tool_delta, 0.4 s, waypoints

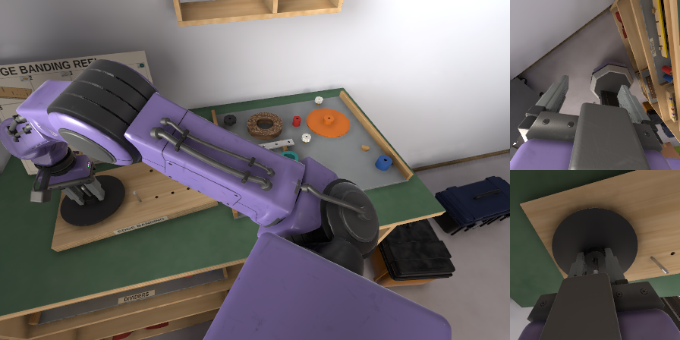R -427 530 346, 0 100 0, 96 0 29, 37. L -464 434 -144, 0 100 0, 47 0 88, 94. Base. Head -62 51. Camera 1385, 0 77 63, 100 0 0

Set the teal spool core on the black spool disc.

R500500490500500499509 L500500500 B500500500
